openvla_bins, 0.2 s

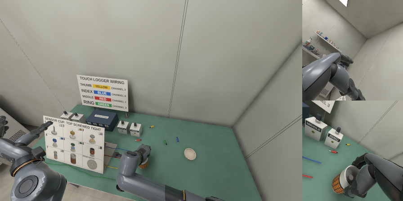R -52 334 648, 0 76 65, 49 -57 66, 58, tips 16 9 124, 27 83 124, 6 83 125, -13 42 57. L -433 79 382, -25 -60 76, 90 15 42, 96, tips 17 13 122, 29 -106 123, 6 -107 125, -18 -107 121. Base. Camera 777, 0 -76 -65

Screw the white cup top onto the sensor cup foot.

128 128 128 130 176 171 114 128 128 128 128 128 128 128 128 128 128 128 128 128 128 128 128 128 128 255 128 128 128 128 128 128 128 128 128 128 128 128 128 128 128
